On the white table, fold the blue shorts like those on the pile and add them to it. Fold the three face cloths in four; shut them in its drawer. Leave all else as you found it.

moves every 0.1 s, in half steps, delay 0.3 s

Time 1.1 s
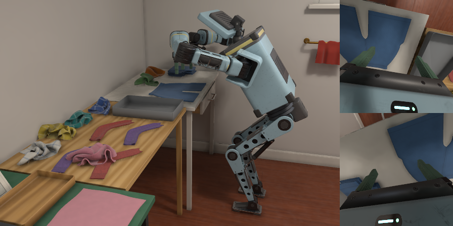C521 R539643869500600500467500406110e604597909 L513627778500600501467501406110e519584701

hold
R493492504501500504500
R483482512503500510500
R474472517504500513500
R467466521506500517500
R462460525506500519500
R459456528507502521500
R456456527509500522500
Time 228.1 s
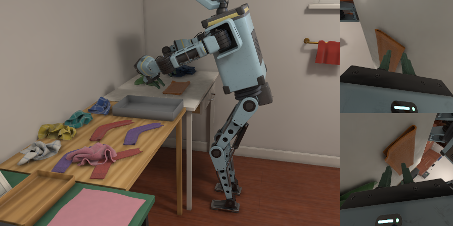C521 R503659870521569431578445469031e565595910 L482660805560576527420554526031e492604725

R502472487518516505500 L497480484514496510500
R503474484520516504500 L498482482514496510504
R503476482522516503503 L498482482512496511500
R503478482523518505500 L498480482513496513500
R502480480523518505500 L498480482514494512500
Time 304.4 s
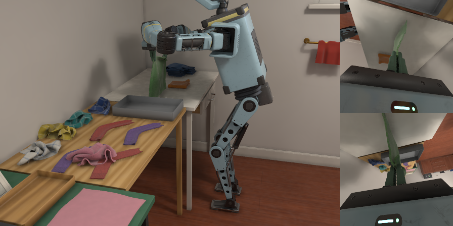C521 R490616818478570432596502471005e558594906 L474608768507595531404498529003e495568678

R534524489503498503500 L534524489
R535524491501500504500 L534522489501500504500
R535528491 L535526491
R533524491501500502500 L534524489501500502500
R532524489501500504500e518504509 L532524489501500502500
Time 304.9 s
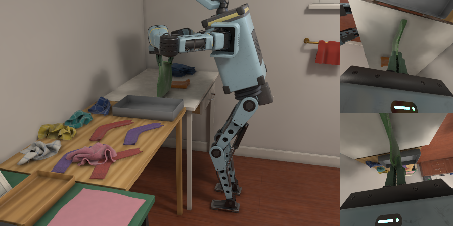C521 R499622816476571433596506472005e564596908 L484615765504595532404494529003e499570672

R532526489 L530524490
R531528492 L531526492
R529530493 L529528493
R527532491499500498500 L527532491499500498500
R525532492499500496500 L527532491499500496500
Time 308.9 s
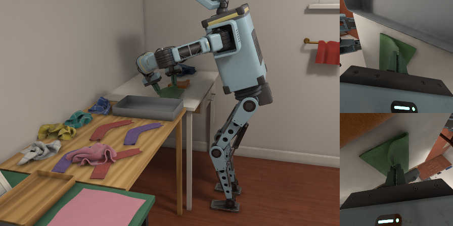C521 R504662813507576435591468473005e558610897 L479660763545589509413541526003e491590694

R494516502503500495500 L487524504496502493500
R494514502503500495500 L490520503496500495500
R498510501 L494510502497500497500
hold
R501500502
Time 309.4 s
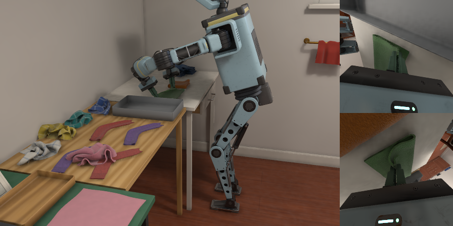C521 R502667814512577437589464473005e555611894 L475667764552586503417549525003e490594703

hold
hold
hold
R498498501499500498510 L500500500500500500510
R496496501499500498519 L498498501500500500519
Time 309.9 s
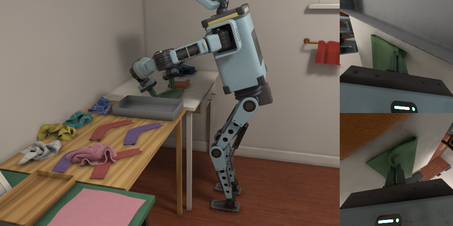C521 R501668814513577438589463473005e555611893 L475668764552585502417550525003e490594704

R496494501
R495494504 L496496501
R489494506 L494494502
R482494508500500500503 L490492503500500500503
R478492511 L486490502
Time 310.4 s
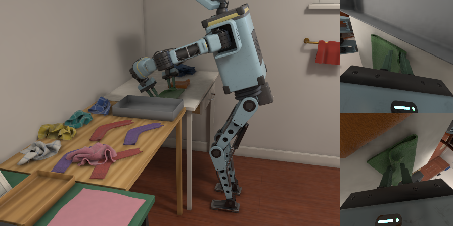C521 R501667815514577437589462473024e555611893 L474667764552585502417550525022e489594704

R477490514 L486488502
R477488514 L488484502
R477486514 L489482504
R479484513 L487482506
R480482515501500502503e490484501 L489480506500500500503
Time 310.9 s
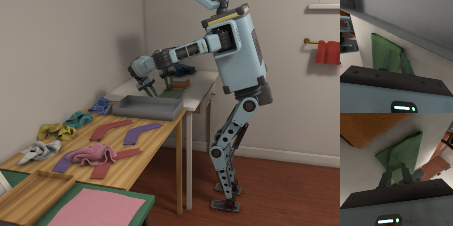C521 R495665818514577437589462473027e552610892 L471664765552585502417550525025e489593706

R484480516e491482505 L491480505
R486478515500500500500 L493480504
R492480513 L495482504
R493480511 L495484504
R496488506 L498492501
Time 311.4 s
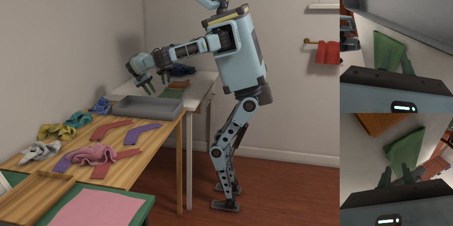C521 R490660822514577438589462473030e549606892 L469659766552585502417550525028e488591708

hold
R500500500 L500500500
hold
R501498502
R506494511499500503500 L503496503499494504500e499488490
R511490520497500505503 L507490508499490511503
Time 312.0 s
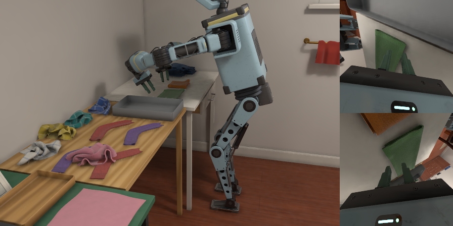C521 R489657823514577438589463473030e549605893 L468657766552585502417550525028e488590708

R514488525496502508500 L512486511498486513500
R518486528496502508500 L513486513498484513500
R516484530496502508500 L511486513498484513500
R516484530496502508500 L513486513499484515503
R519484532496502508500 L513488515499482515500
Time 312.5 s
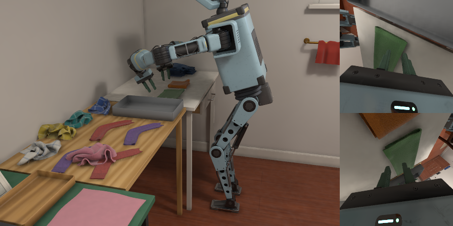C521 R491655828510576436590466473033e555604898 L470654768545589505412544517031e488586703

R519482532495502510504 L514488517497480518500
R519484532495502510500 L514488518497480518500
R519484532495502510500 L514488518497480518504
R518484530495502510500 L515490520498480520500
R520484529495502510503e538486526 L516492522498478520500
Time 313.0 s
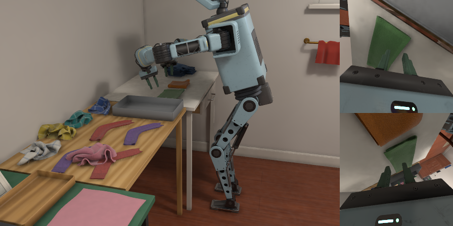C521 R496650836502574433592473473037e566603906 L473651773529595510404530500034e488583697

R519486527495502510500 L516494522498478520500e496484506
R517486526495502510500 L516496524497478518500e495484512
R518486524497502509500 L517498526498474513500e495492516
R518488522496500508500 L519502525498472507503e494498521
R518490522497500505500 L521502525497470503500
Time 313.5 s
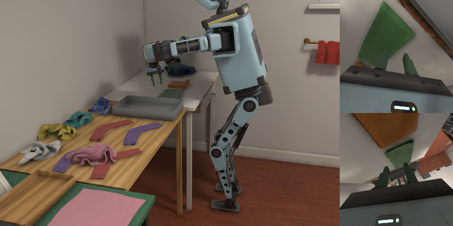C521 R501646844493571430594481472040e577600913 L478648778509599512403512480038e488579697

R517488520498500507504 L522500529498470501500
R519490519498500507500 L523504531500470500500
R519490519498500507500 L523506531500468500500
R516490518497500505500 L523506531498468501500
R516492516497500505500 L523508531497470499500
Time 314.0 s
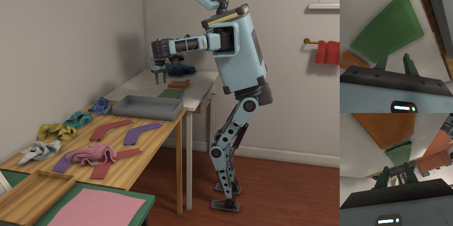C521 R506642850488568428595487472044e586597917 L483649786501599512411507454041e486579704

R516492516498500507500 L523510532499470498500
R516492516498500507503 L523512532500470500500
R517492513497500505500 L521512531498472501500
R516492512497500505500 L521512531498474501503e500506540
R514494510497502505500 L521514533500474500500e502506539
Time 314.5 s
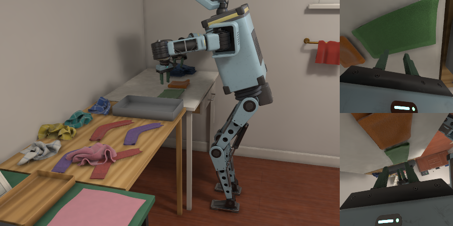C521 R511640855484566427596492472044e593594919 L490651795499599511429507430041e486583714

R511496509499502504500 L521514531500474500500
R513496506499500504500 L520516529500474500500
R513496506497500505503 L518516530500476500500
R510498505497500505500 L518516530500478500500
R508498504 L516514529498480501500
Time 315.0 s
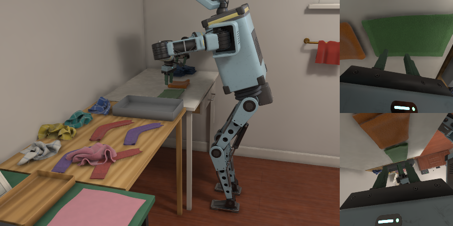C521 R515638858480564426596496471047e599591920 L496655803496600509449506414044e486586724

R507498502499500504500 L514514525498482501500
R507498502 L513514521500484500500
L508510512500490500500
R502500499 L502502506
hold
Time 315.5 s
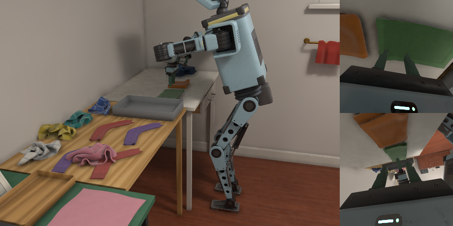C521 R517637859477562425596500471050e603589921 L500659811495600507467505406044e488590733

R500500500
L500502500
L500512506
L499524515497498499500
L500532521496498499500
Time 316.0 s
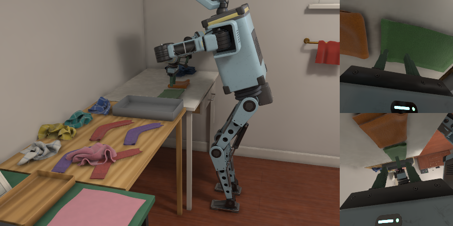C521 R518637859477562425596500471050e603589921 L501660812495600507470505405044e489590734

L501536523494498500500
L499534523
L500528519496498501500e512508530
L499516511
hold
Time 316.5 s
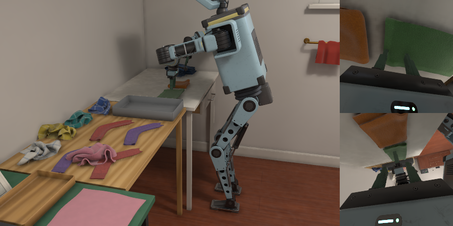C521 R518637859477562425596500471050e603589921 L501668818495600503472502404044e492595741

hold
hold
hold
L500504500
L500506500
